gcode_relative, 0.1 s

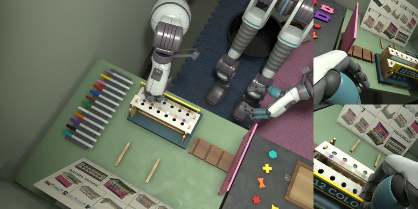R 545 -209 117, -14 -1 -99, 99 10 -14, 2, tips 21 45 153, 30 66 155, 6 67 155. L 377 75 112, 1 -85 -52, -93 -20 30, 40, tips 21 -28 153, 30 -88 155, 6 -88 154. Camera 927 46 1147, -30 -22 -93, -57 82 -1

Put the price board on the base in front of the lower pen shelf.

T1 G91 G1 X-4.4 Y-0.3 Z-0.7 A0.3 B-2.8 C0.0 S0.0
T2 G91 G1 X0.0 Y0.0 Z0.0 A0.0 B0.0 C0.0 S40.2
